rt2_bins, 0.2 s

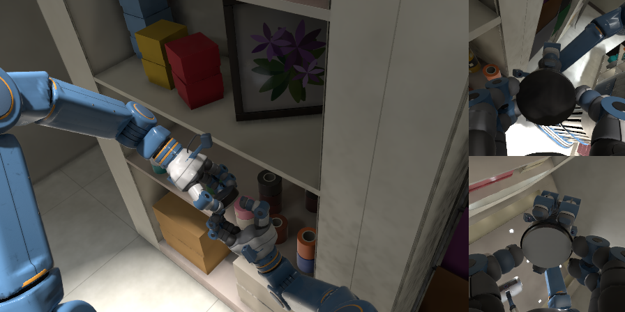R 411 254 35, -10 61 79, -54 63 -56, 49, tips 0 -37 108, 15 35 110, -15 35 110. L 404 279 68, 29 -72 -63, -73 -59 34, 58, tips 0 41 115, 16 -39 117, -15 -39 117. Camera 107 -182 647, 45 60 -66, 73 -67 -10

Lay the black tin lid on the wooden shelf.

0 127 131 131 128 128 128 146 128 128 128 128 128 128 128 128 128 128 128 128 128 128 128 160 128 128 128 128 128 128 128 128 128
